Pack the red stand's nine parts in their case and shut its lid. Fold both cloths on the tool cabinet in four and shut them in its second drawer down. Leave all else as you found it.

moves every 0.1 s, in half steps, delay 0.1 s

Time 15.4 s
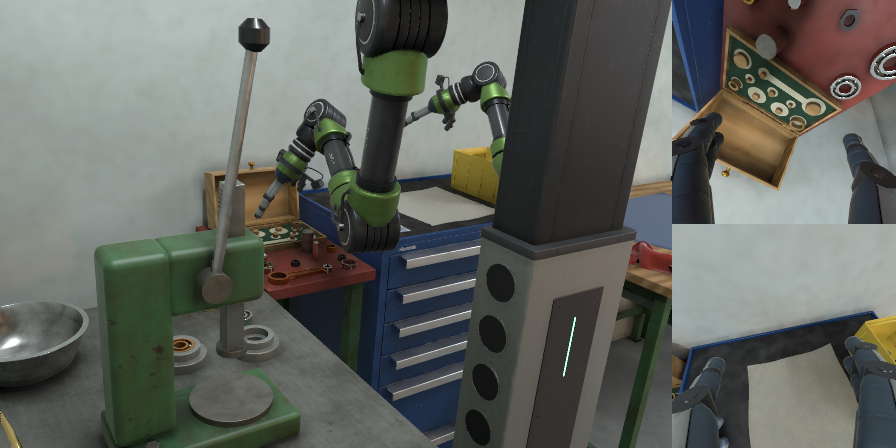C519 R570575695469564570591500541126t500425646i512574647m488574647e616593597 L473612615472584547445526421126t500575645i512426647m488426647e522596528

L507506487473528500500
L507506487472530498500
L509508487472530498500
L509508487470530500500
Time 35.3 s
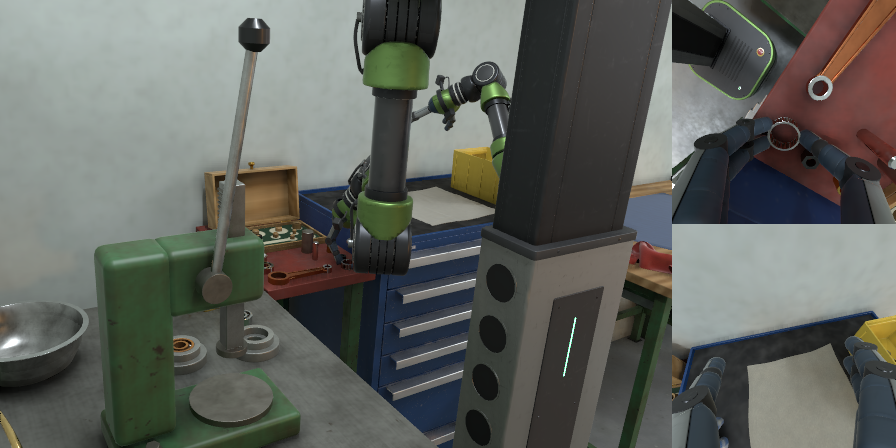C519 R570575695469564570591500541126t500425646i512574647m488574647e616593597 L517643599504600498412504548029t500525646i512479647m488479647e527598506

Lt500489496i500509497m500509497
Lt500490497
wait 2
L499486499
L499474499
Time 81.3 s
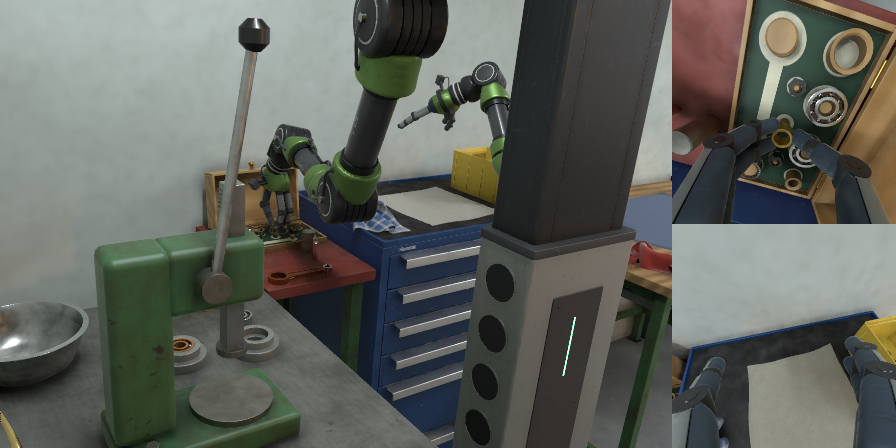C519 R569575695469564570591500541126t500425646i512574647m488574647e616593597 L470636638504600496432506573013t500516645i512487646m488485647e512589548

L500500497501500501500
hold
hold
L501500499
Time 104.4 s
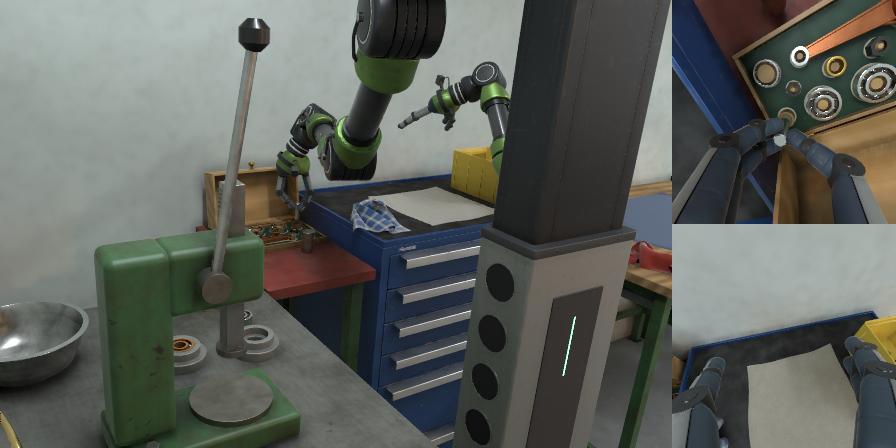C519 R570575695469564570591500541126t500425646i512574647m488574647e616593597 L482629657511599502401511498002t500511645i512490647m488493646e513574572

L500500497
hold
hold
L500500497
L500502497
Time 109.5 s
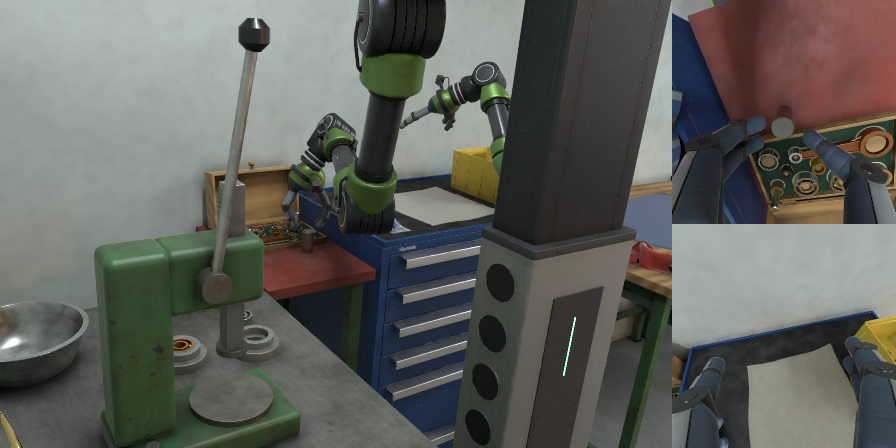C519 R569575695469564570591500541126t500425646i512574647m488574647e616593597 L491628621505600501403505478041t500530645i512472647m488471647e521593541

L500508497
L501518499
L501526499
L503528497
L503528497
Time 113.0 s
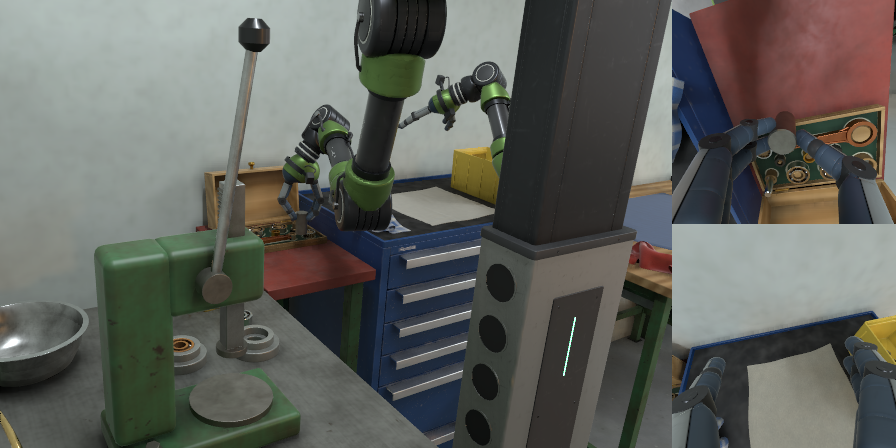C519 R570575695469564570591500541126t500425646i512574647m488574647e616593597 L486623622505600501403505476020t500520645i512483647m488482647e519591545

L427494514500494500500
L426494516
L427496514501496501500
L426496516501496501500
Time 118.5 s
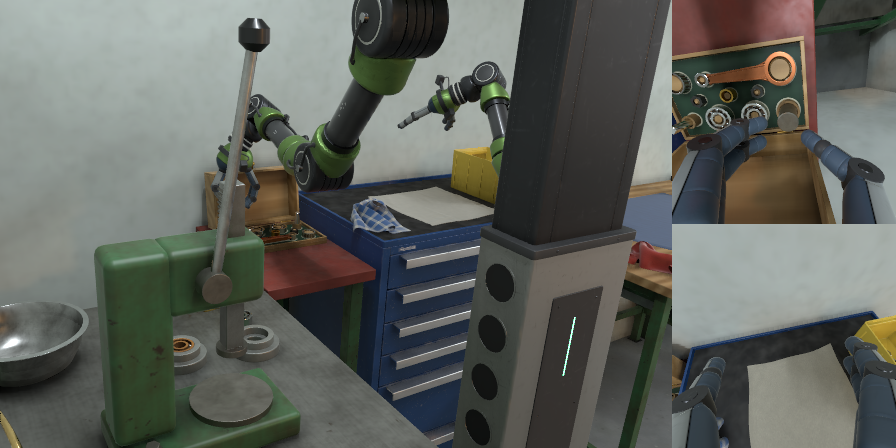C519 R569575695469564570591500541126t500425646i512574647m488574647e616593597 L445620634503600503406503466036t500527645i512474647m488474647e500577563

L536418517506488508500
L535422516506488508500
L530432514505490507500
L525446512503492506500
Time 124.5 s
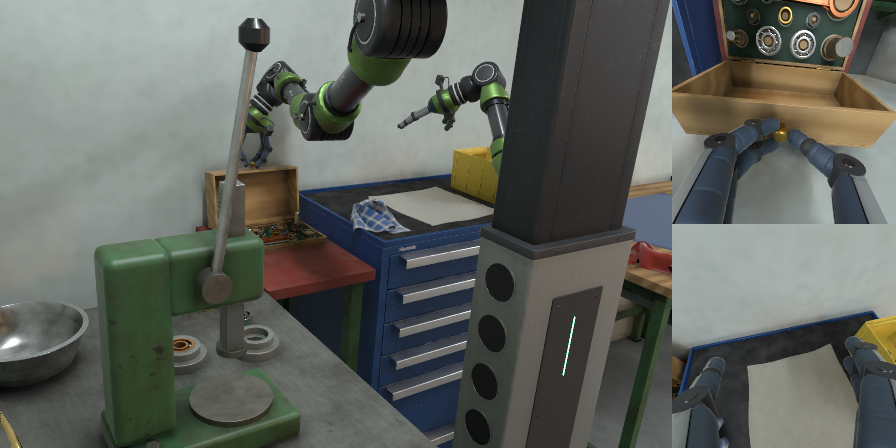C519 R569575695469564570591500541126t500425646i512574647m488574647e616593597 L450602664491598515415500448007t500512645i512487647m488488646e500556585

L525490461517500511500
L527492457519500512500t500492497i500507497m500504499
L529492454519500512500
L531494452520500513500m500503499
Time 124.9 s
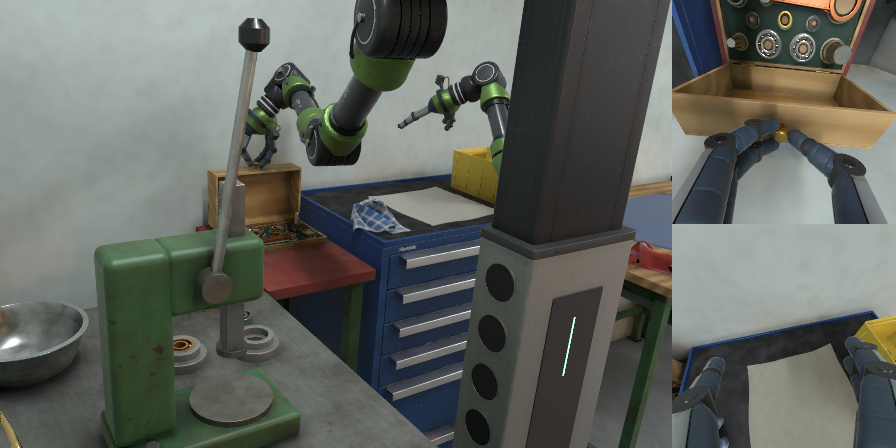C519 R569575695469564570591500541126t500425646i512574647m488574647e617593597 L453600659485596524415500448007t500512645i512487647m488489646e504567577

L531498452520500513500
L531500452520500513500
L531502452522500512500
L529504454522500512500
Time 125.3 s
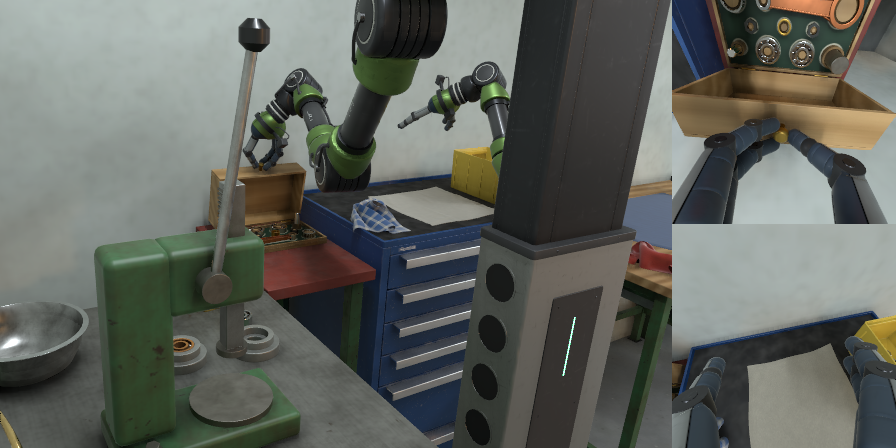C519 R569575695469564570591500541126t500425646i512574647m488574647e617593597 L458600652478591535415500448007t500512645i512487647m488489646e509578566

L528506455519500512500
L525508461517500511500
L520508467514500508500
L513506477510500507500
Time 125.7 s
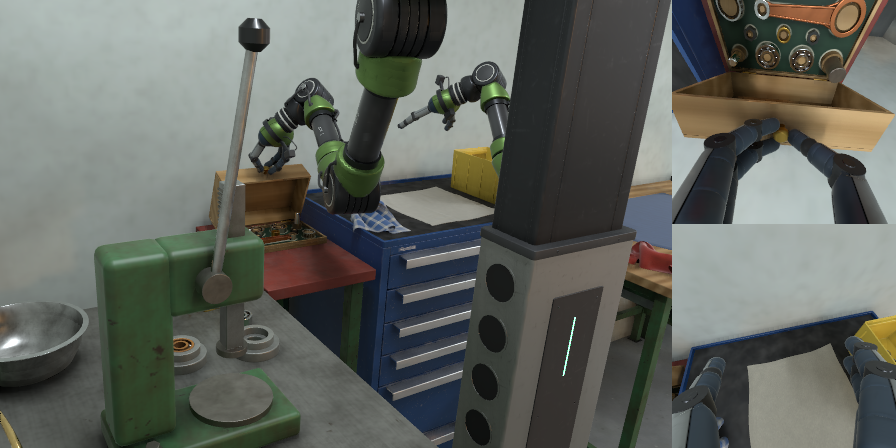C519 R569575695469564570591500541126t500425646i512574647m488574647e616593597 L462601645473585545415500448007t500512645i512487647m488489646e514586554

hold
hold
hold
hold
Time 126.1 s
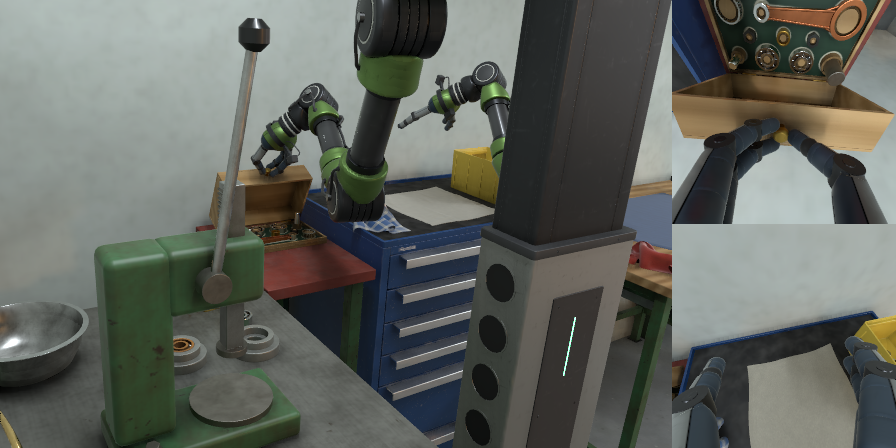C519 R569575695469564570591500541126t500425646i512574647m488574647e616593597 L463601644471583548415500448007t500512645i512487647m488489646e516589550

L507502490503498500500
L512506484506498503500i500508497m500502500
L519510474512500505500
L523514467514500508500
L525520461516500509500
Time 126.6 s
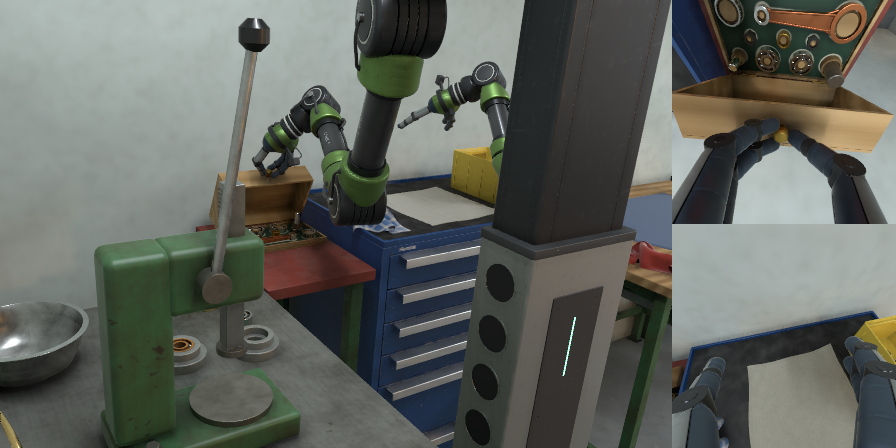C519 R569575695469564570591500541126t500425646i512574647m488574647e616593597 L464602642469581550415500447007t500512645i512487647m488489646e518590546

L528524458517500511500
L528528458519500512500
L528530458519500512500
L528532458519500512500
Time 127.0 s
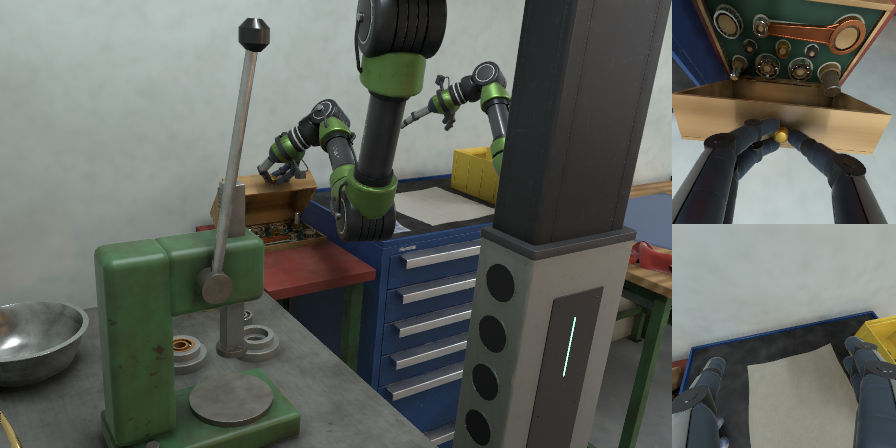C519 R569575695469564570591500541126t500425646i512574647m488574647e616593597 L468605636465574557415500447007t500512645i512487647m488489646e522595535

L527536459519500512500
L527538462519500512500
L526540464519500512500
L523542467517502511500
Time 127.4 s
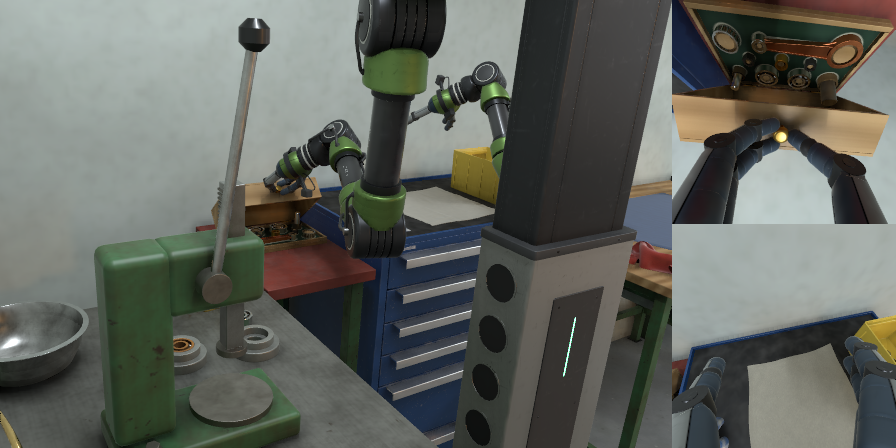C519 R569575695469564570591500541126t500425646i512574647m488574647e616593597 L472610629460565564415500447007t500512645i512487647m488489646e525597521

L521542468514502508500
L522544471510502507500
L520546472507500504500
L517544475506500503500
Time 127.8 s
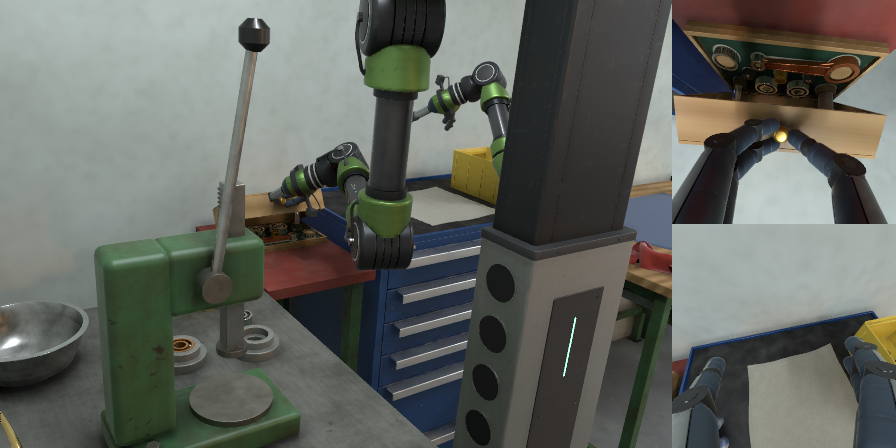C519 R569575695469564570591500541126t500425646i512574647m488574647e616593597 L475616624457558569415500447007t500512645i512487647m488489646e528598510

L515544478504500501500
L515542481504500501500
L513542483503500503500
L512538487503500503500
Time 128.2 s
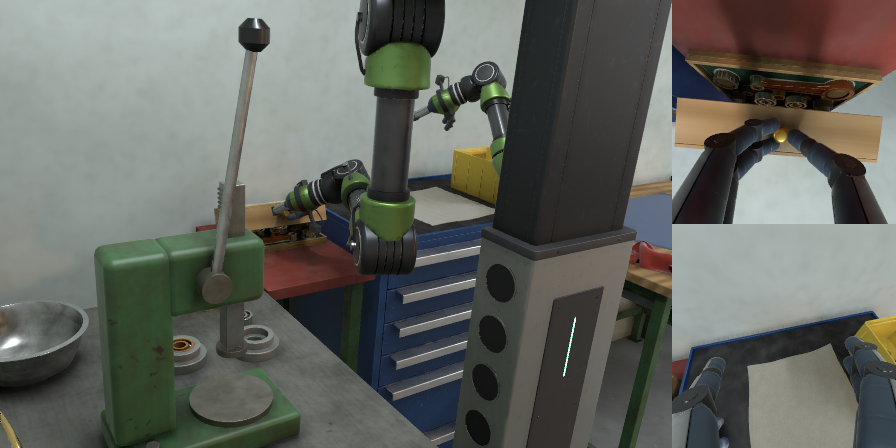C519 R569575695469564570591500541126t500425646i512574647m488574647e616593597 L477623620456555571415500447007t500512645i512487647m488489646e528597505

L511536488503502503500
L510532490504502501500
L508530491
L505524494m500501500
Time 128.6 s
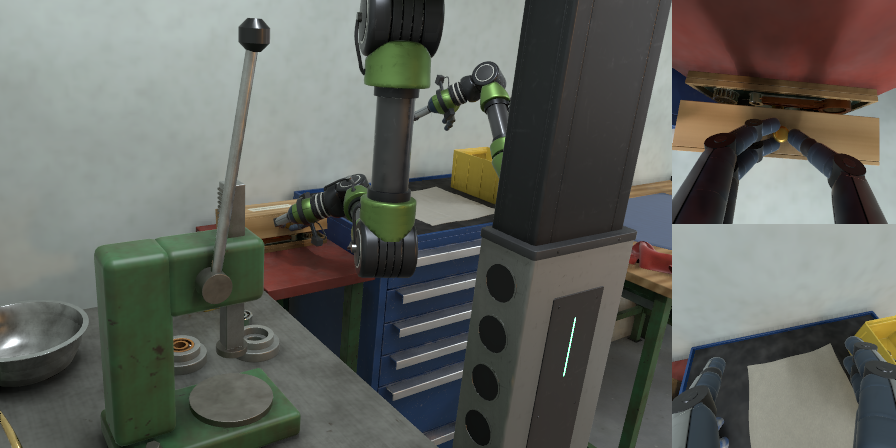C519 R569575695469564570591500541126t500425646i512574647m488574647e616593597 L479630618455553572415500447007t500512645i512487647m488489646e528597501

L506522497501500501500
L504518498
L504514498501500501500
L503510500
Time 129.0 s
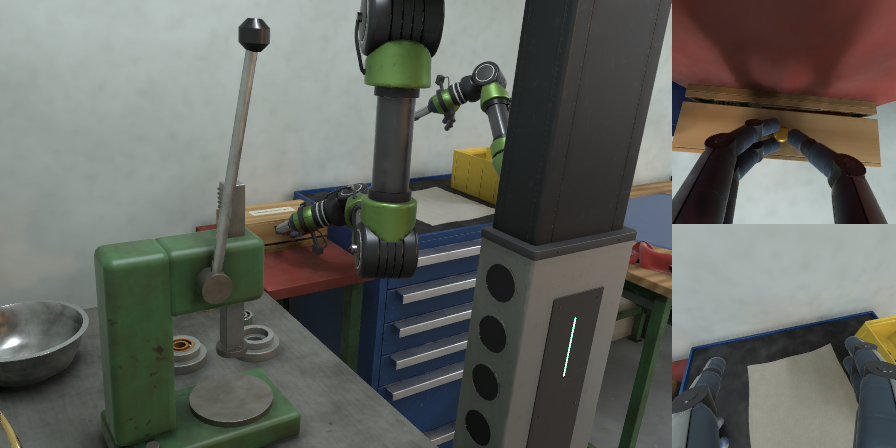C519 R569575695469564570591500541126t500425646i512574647m488574647e616593597 L479633617455552572415500447006t500512645i512487647m488490646e528597500

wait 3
Lt500494498i500506498m500500501
Lt500498499i500502499m500500501
Lt500501500i500499500m500499500
Lt500502500i500498500m500497500
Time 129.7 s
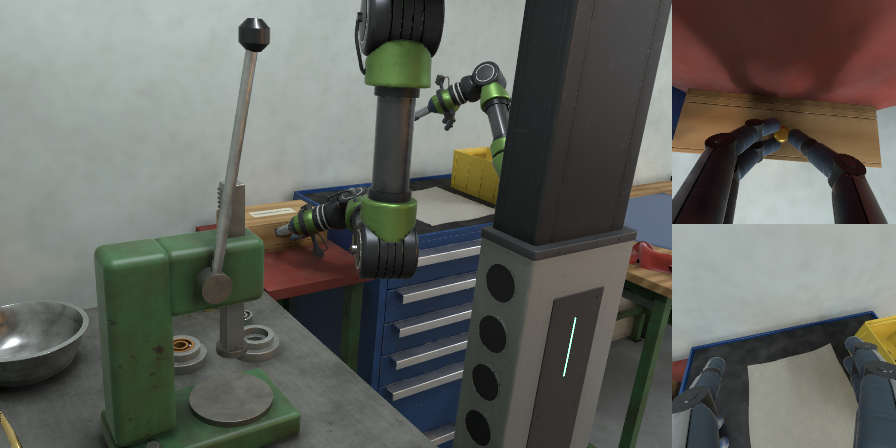C519 R569575695469564570591500541126t500425646i512574647m488574647e616593597 L480635617455552573415500447007t500513645i512487647m488490646e528597500

Lt500503500i500496500m500495500
Lt500504500i500495500m500494501
Lt500510500i500491500m500486502
Li500493500m500485502
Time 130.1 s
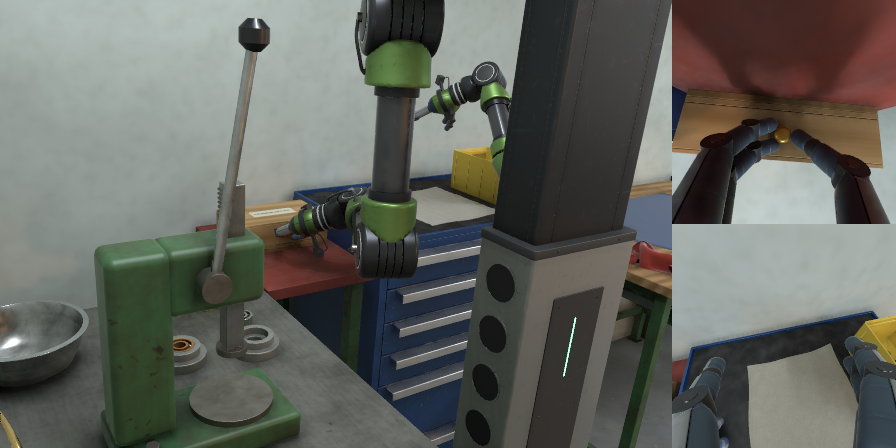C519 R569575695469564570591500541126t500425646i512574647m488574647e616593597 L480635617455552573415500447014t500517645i512483647m488488645e528597500

Lt500506500m500484502
Lm500486502
Lm500489501
Lm500491501
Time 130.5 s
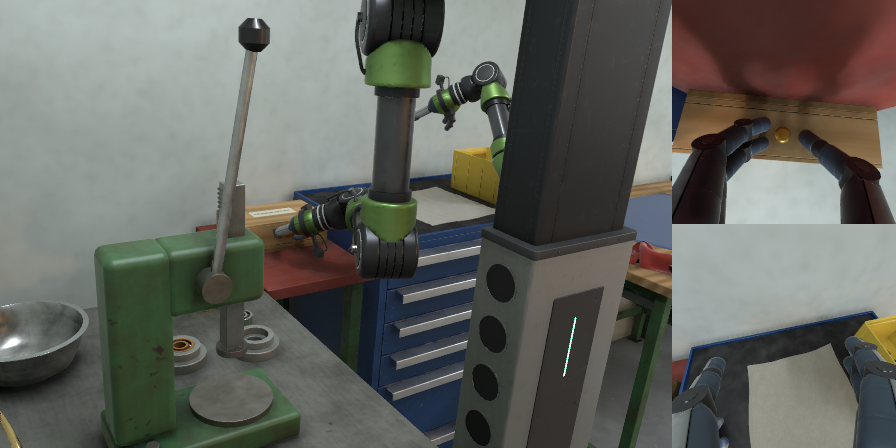C519 R570575695469564570591500541126t500425646i512574647m488574647e616593597 L480635617455552573415500447031t500524646i512477647m488476646e528597500

hold
Lm500495502
Lm500496502
Lm500497502
Lm500498502
L500498500t500505500i500494500m500493501
L507490490t500512500i500487500m500484501
L513480477m500483500
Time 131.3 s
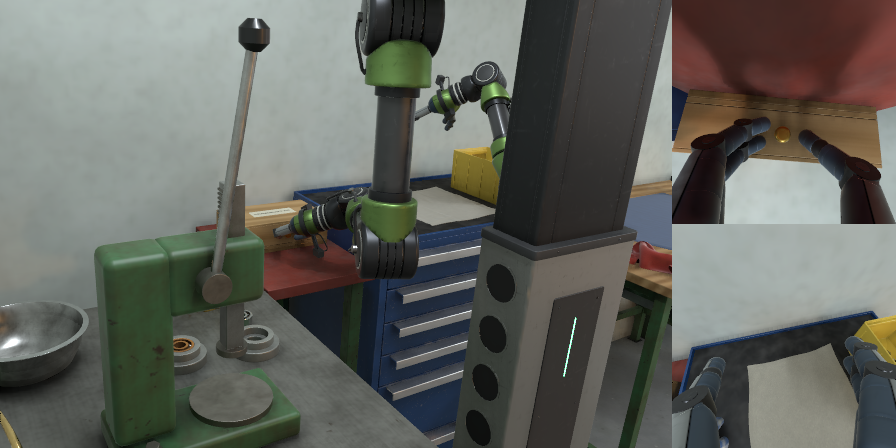C519 R570575695469564570591500541126t500425646i512574647m488574647e616593597 L480635617455552573415500447034t500525646i512476647m488473647e528597500

L525466461m500488500
L532454451503498497500m500501499
L535440451510492490500m500506500
L532428459516486482500
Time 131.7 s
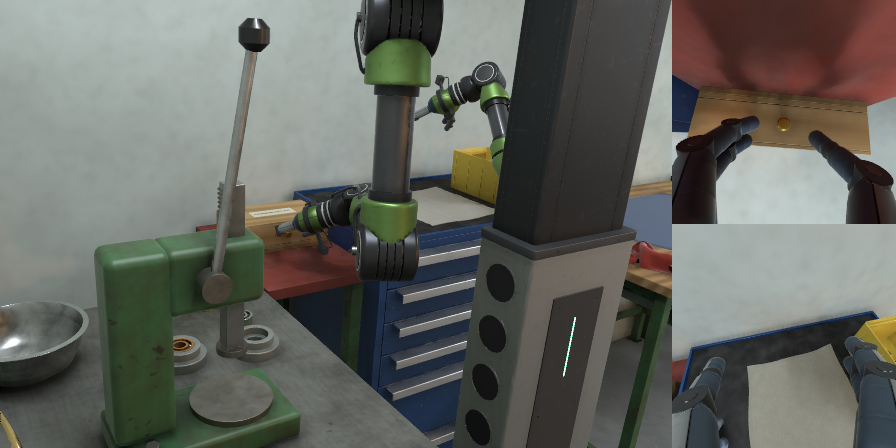C519 R569575695469564570591500541126t500425646i512574647m488574647e616593597 L483630612455552573415501447057t500536646i512465647m488458647e528596495

L527422473522482477500m500504500
L523420481523482472500
L521420486524480471500
L521420486524480471500
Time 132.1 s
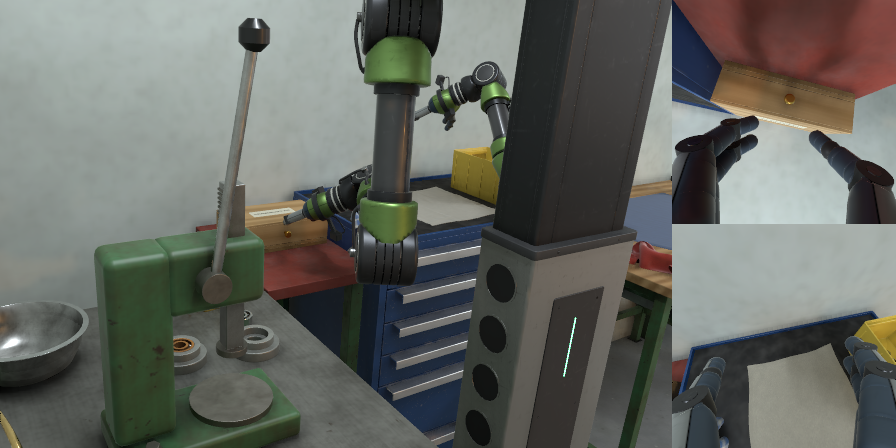C519 R570575695469564570591500541126t500425646i512574647m488574647e616593597 L488619607455550574421516441055t500536646i512464647m488464647e527595490

L518430489522484477500
L514444491518486481500
L510464493511492488500
hold
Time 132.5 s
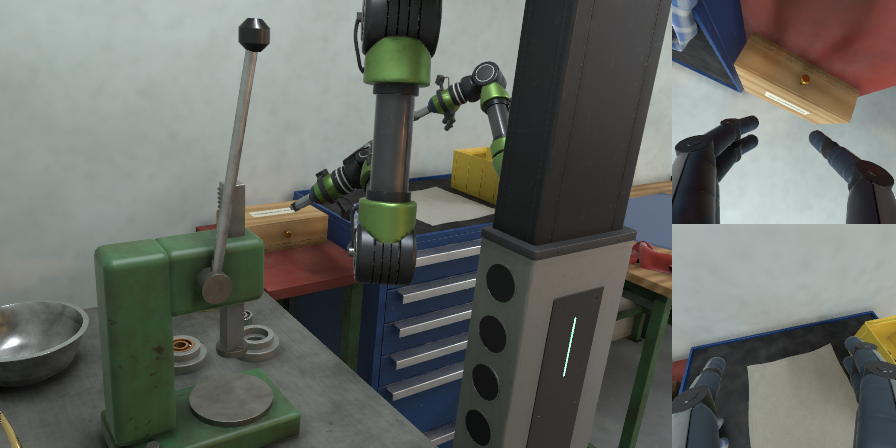C519 R569575695469564570591500541126t500425646i512574647m488574647e616593597 L490607605454547575430534437055t500536646i512464647m488464647e527595491

L503492497503498497500
hold
hold
hold
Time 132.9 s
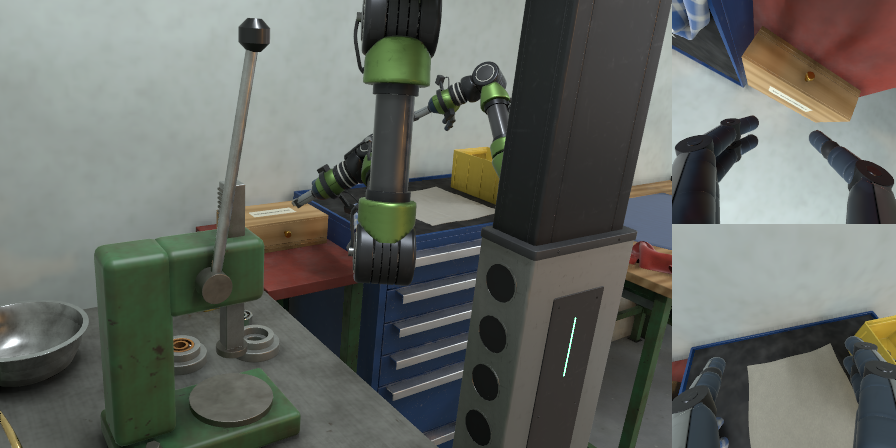C519 R569575695469564570591500541126t500425646i512574647m488574647e616593597 L491605605454547575433537436055t500536646i512464647m488464647e527595491

hold
hold
L500500500
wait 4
B499498500
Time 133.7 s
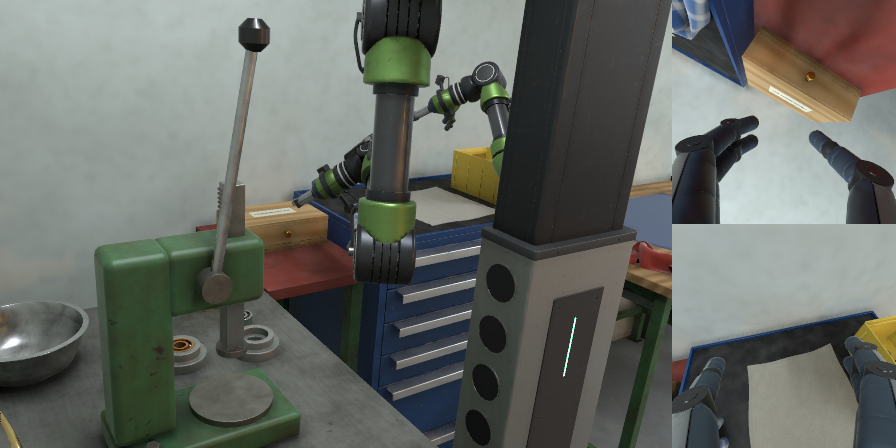C519 R569575695469564570591500541126t500425646i512574647m488574647e616593597 L491605605454547576433537436055t500536646i512464647m488464647e527596491

B495493500
B489485501
B483477501
L511496497 B478469501
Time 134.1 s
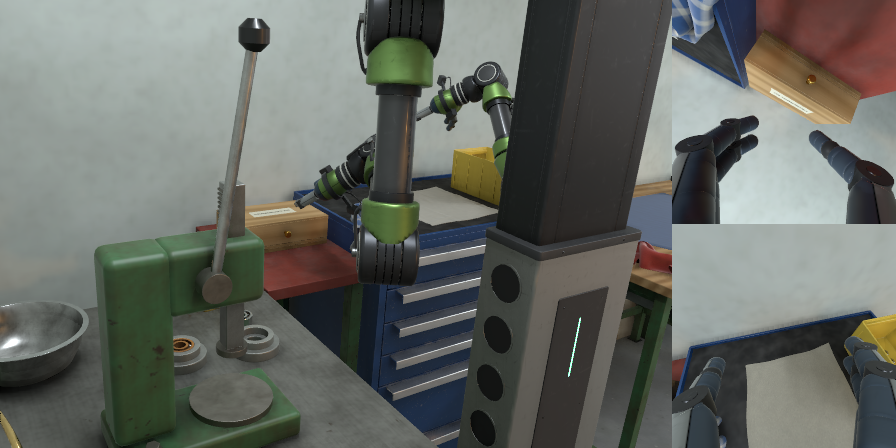C519 R572575695469565570591499541126t500425646i512574647m488574647e620593597 L494606605454547575433538436055t500536646i512464647m488464647e531596491

B473463501
B469458502
B466453502
B463449502
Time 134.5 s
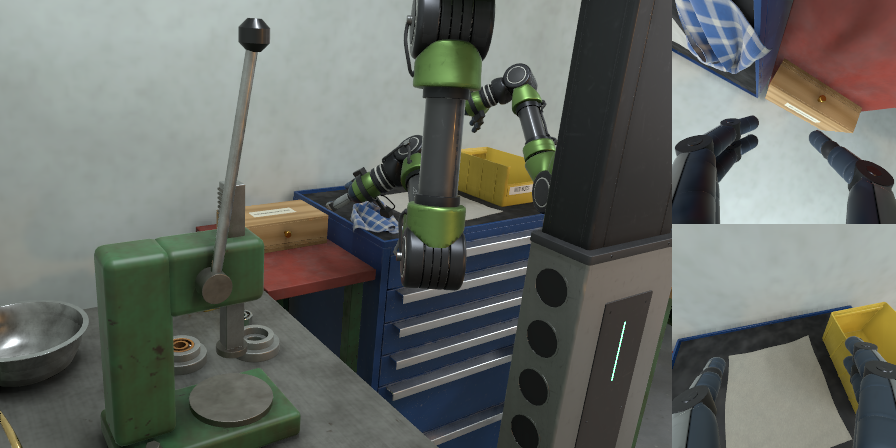C519 R592575693469564570591500541126t500425646i512574647m488574647e639593595 L514605602454547575433537436055t500536646i512464647m488464647e550595488

B462447502
B461446502
B461446502
B461447502
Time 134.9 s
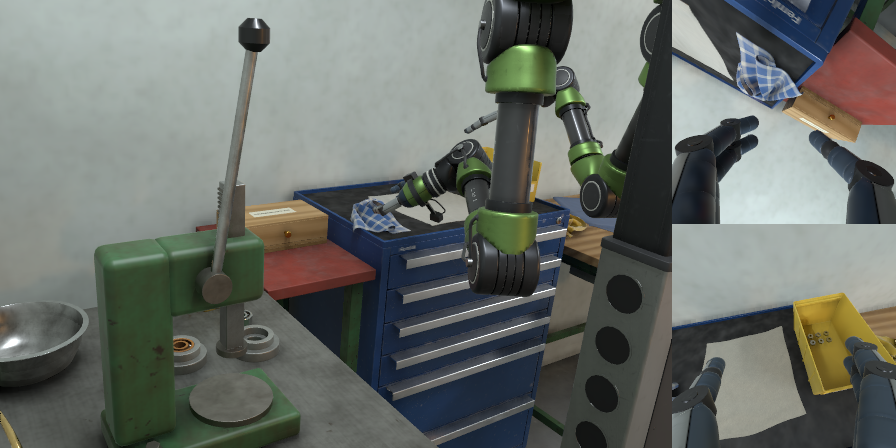C519 R619575690468564570591500542126t500425646i512574647m488574647e667593593 L542605600453547575434537435055t500536646i512464647m488464647e579595486

B463449502
B466453502
B470458502
B473463501
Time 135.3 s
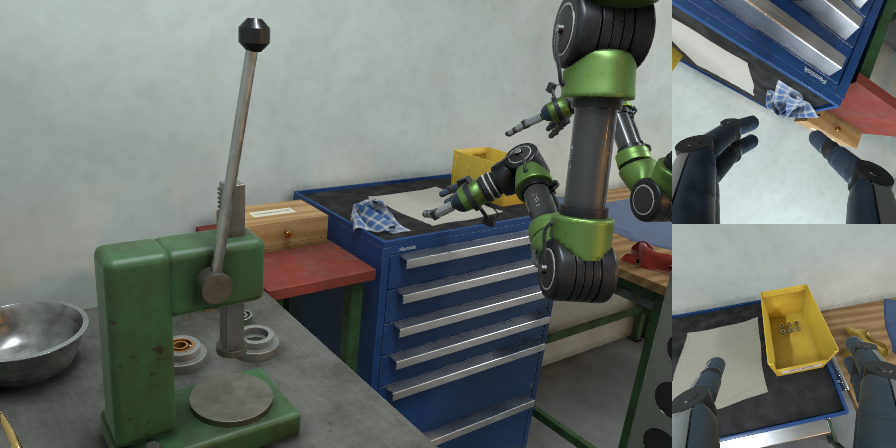C519 R647575688468564569591500542126t500425646i512574647m488574647e695593591 L570605597453547575434537435055t500536646i512464647m488464647e607596483

B478469501
B483476501
B489484501
B494492500
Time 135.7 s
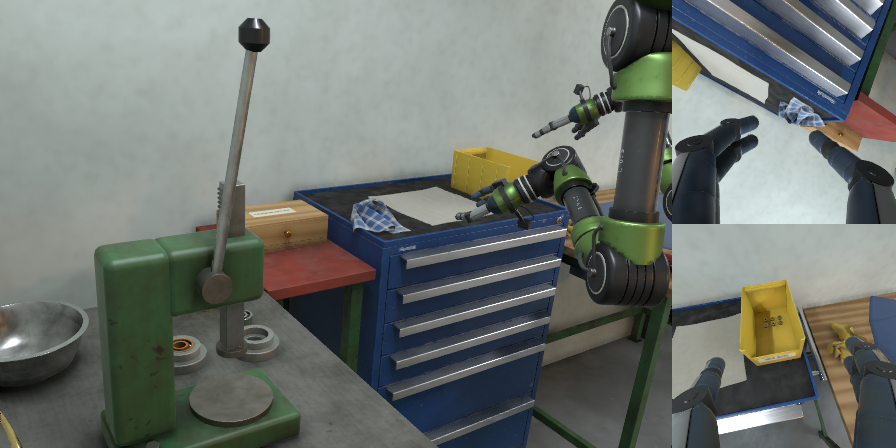C519 R663575687467564569590500543126t500425646i512574647m488574647e711593590 L587605595452547574434537435055t500536646i512464647m488464647e624596482

hold
hold
hold
hold
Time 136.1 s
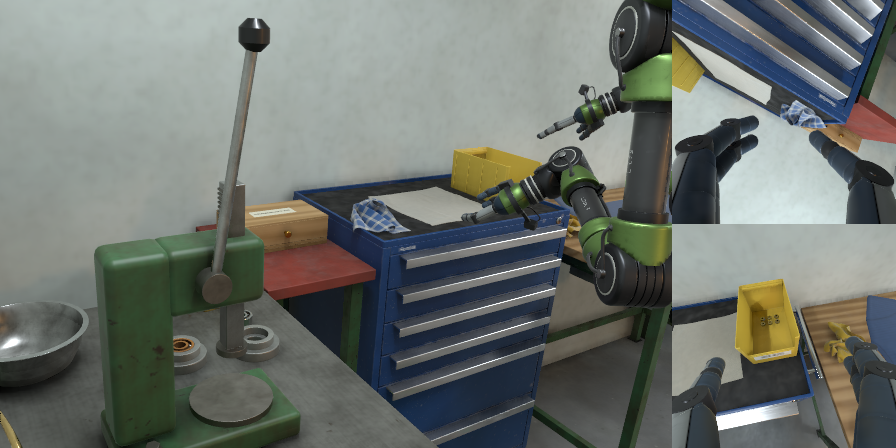C519 R665575686468564569590500543126t500425646i512574647m488574647e714593589 L588605595452547574434537435055t500536646i512464647m488464647e627595482

hold
hold
hold
hold
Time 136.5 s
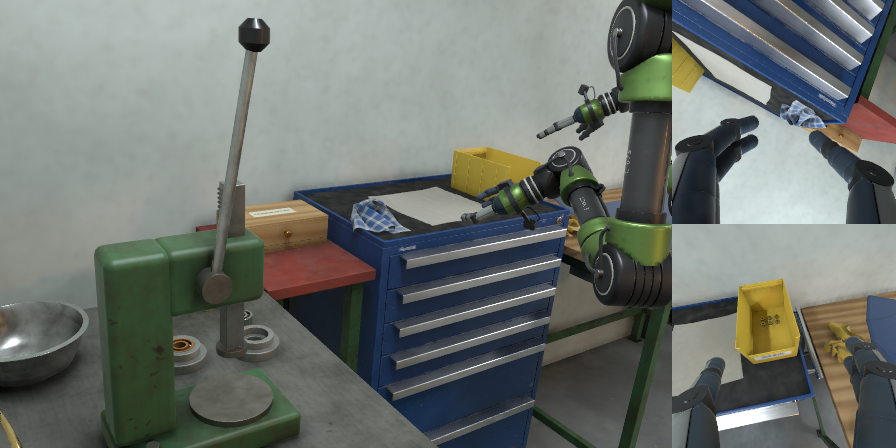C519 R665575686468564569591500543126t500425646i512574647m488574647e714593589 L589605595452547575434537435055t500536646i512464647m488464647e627595482

hold
L504512501506498497500
L513524507511496491500
L520544513519492485500
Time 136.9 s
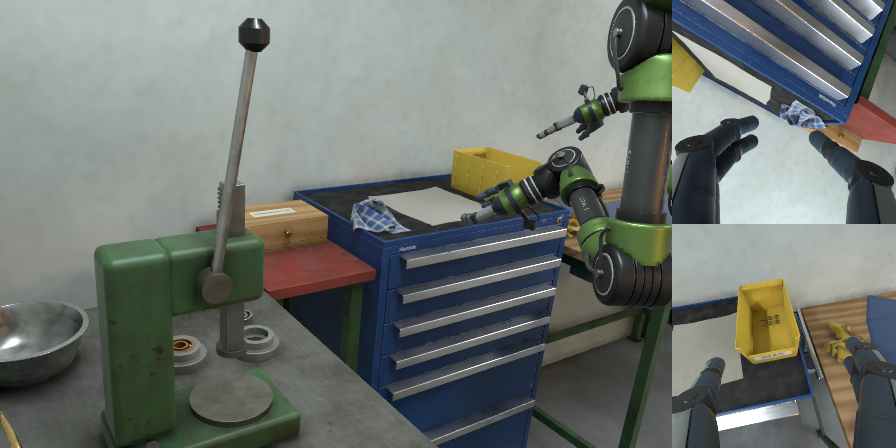C519 R665575687468564569590500543126t500425646i512574647m488574647e714593589 L589606595452546575435538435055t500536646i512464647m488464647e627595482

L528560520526490481500
L529570524530488479500
L532574524533488476500
L534576526533488476500
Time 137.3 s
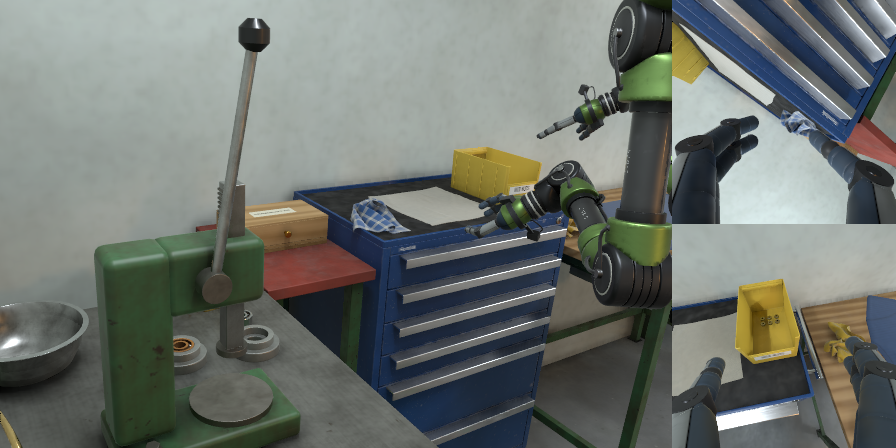C519 R665575686468564569591500543126t500425646i512574647m488574647e714593589 L592614598452541578442551437055t500536646i512464647m488464647e626595481

L532576524534488475500
L534576526533488476500
L534576526534488475500
L534576526533490476500
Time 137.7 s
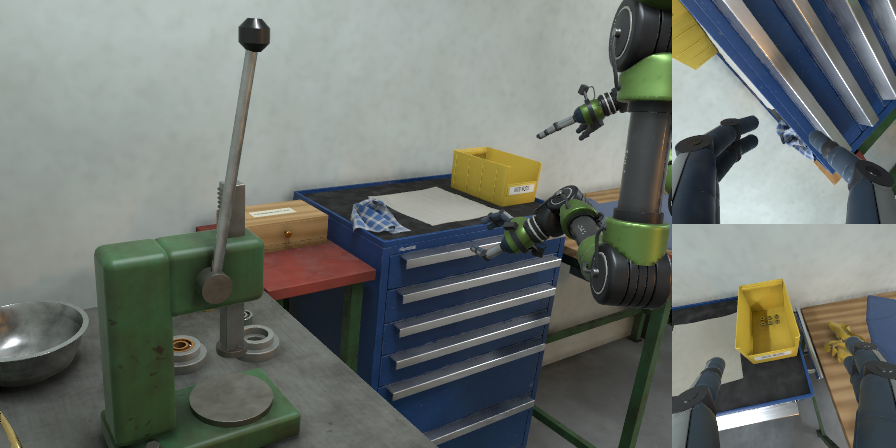C519 R665575686468564569591500543126t500425646i512574647m488574647e714593589 L597626603452533581454570445055t500536646i512464647m488464647e625595481

L532576527533490476500
L529578527532490475500
L528578529533490473500
L525578529531490472500
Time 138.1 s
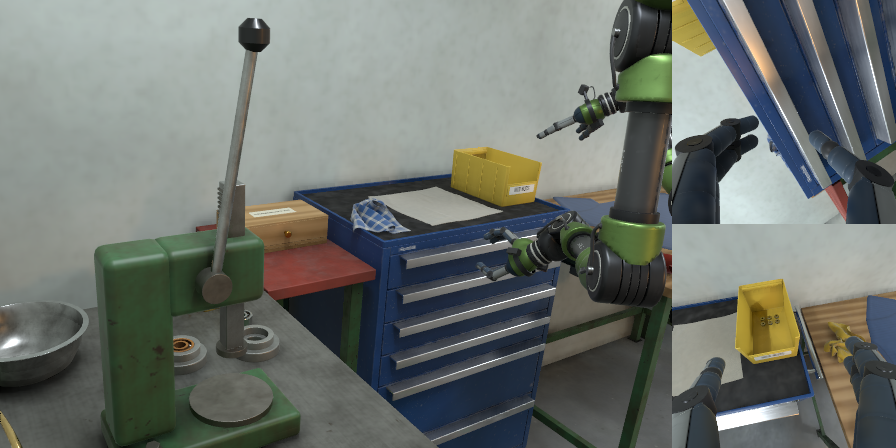C519 R665575686468564569591500543126t500425646i512574647m488574647e714593589 L603638608450524583467584457055t500536646i512464647m488464647e624596484

L522578532531492472500
L521576533530494471500
L518578533530494471500
L517578535531494469500
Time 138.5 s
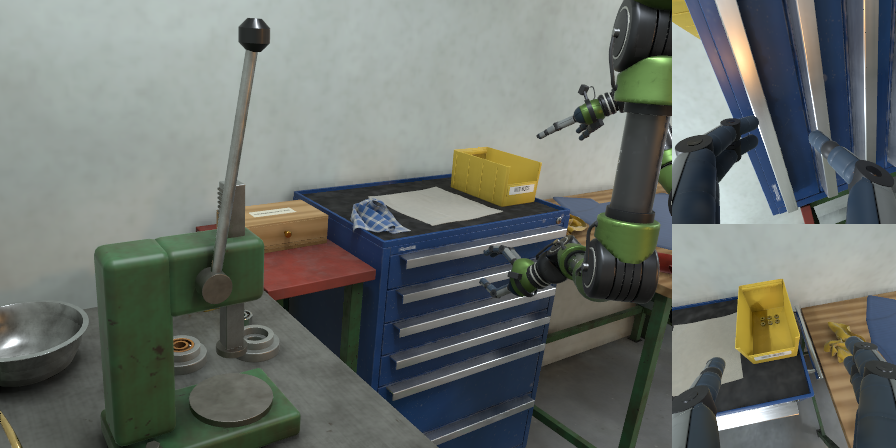C519 R665575686468564569591500543126t500425646i512574647m488574647e714593589 L606651613449516584483594471055t500536646i512464647m488464647e625597490

L515578533530494471500
L514568529526496475500
L512552522521496481500
L508532512512498487500
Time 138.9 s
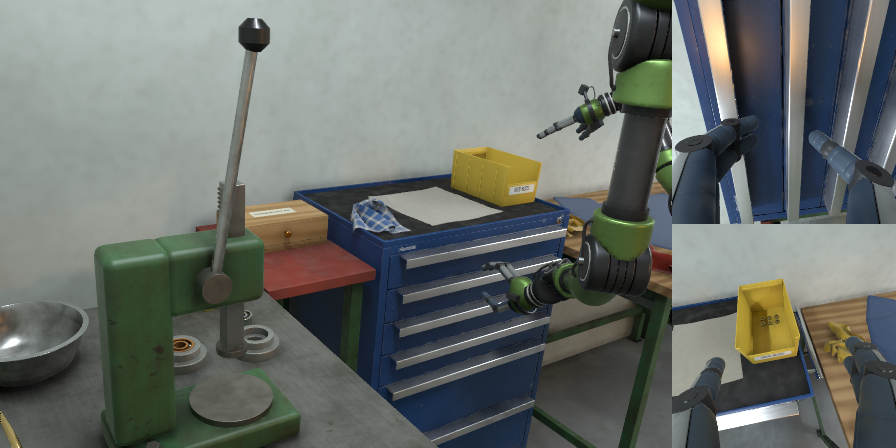C519 R665575687468564569591500543126t500425646i512574647m488574647e714593589 L609663619448510585499599487055t500536646i512464647m488464647e626598499

hold
L503506500
L501502499
hold
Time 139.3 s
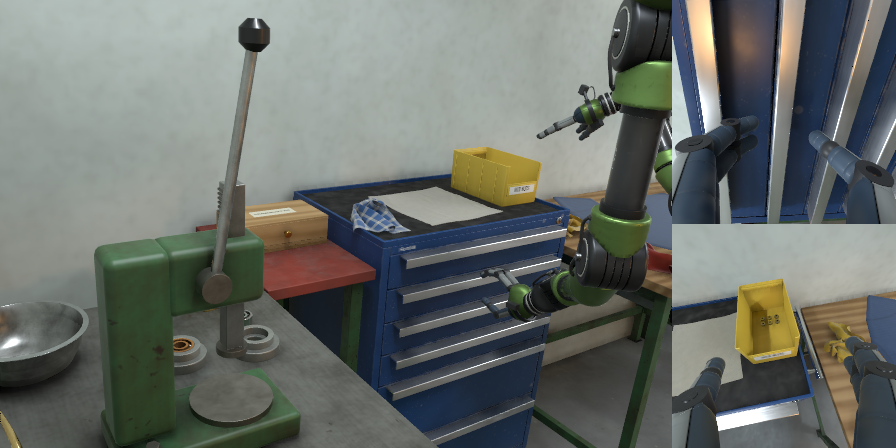C519 R665575687468564569591500543126t500425646i512574647m488574647e714593589 L610667621447509585504600493055t500536646i512464647m488464647e627598503

hold
L495498506
L488496516501500501500
L481496529504500501500
L475494539506500503500
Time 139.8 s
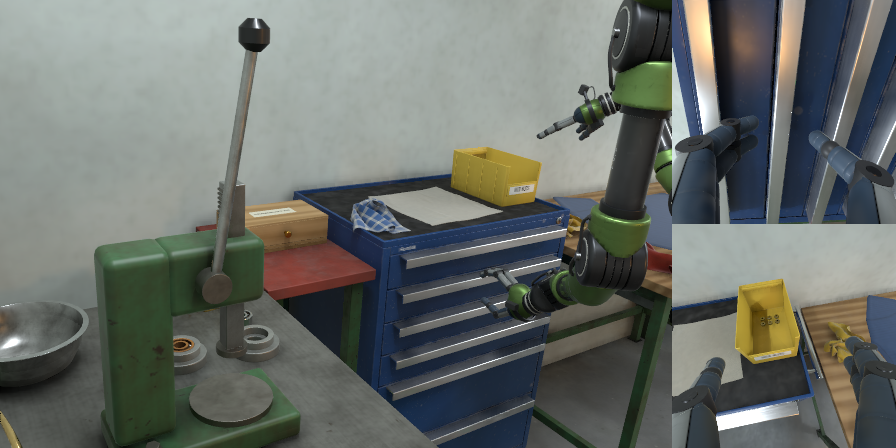C519 R665575686468564569591500543126t500425646i512574647m488574647e714593589 L609667622447509585505600493055t500536646i512464647m488464647e627598504

L471494546506500503500
L469494548504500504500
L472494542
L477494533503500503500
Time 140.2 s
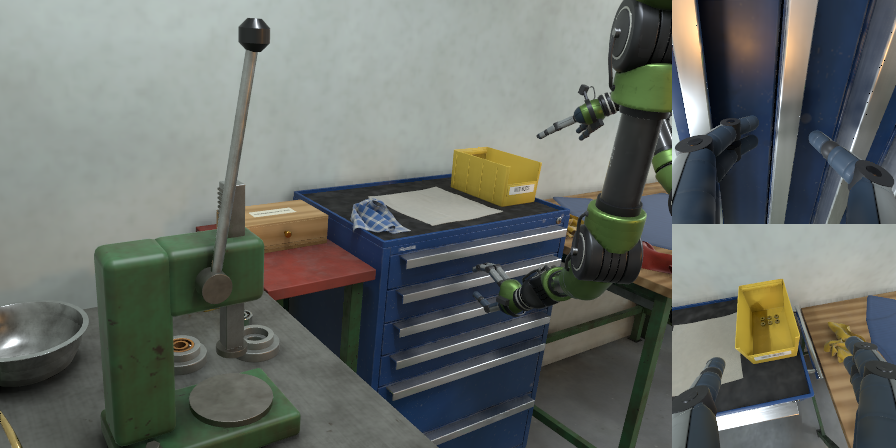C519 R665575687468564569591500543126t500425646i512574647m488574647e714593589 L605666629447505585503600496055t500536646i512464647m488464647e628597511

L487496520
hold
hold
hold
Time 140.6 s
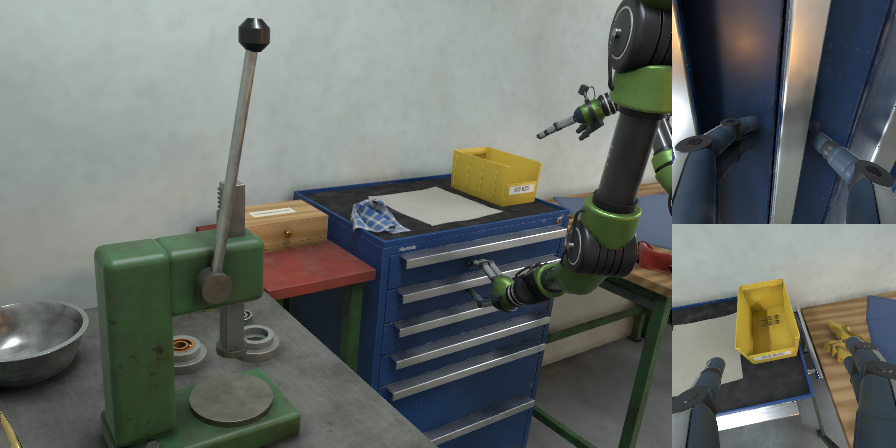C519 R665575687468564569591500543126t500425646i512574647m488574647e714593589 L602666633447504585502600497055t500536646i512464647m488464647e628597515

hold
Lt500495500i500505500m500505500
hold
Lt500495500i500505500m500505500
Lt500495500i500505500m500506500
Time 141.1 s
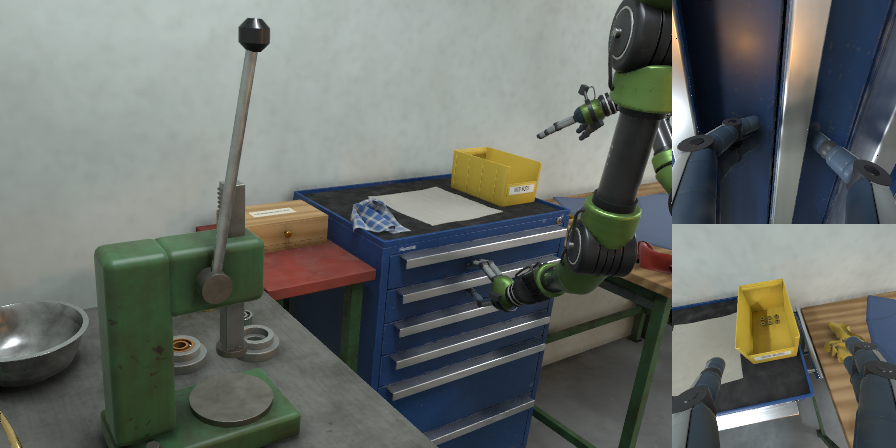C519 R665575686468564569591500543126t500425646i512574647m488574647e714593589 L602666634447504585502600497049t500533646i512467647m488467647e628597516

Lt500495500i500505500m500506500
Lt500495500i500506500m500506500
Lt500495500i500505500m500506500
Lt500495500i500505500m500506500
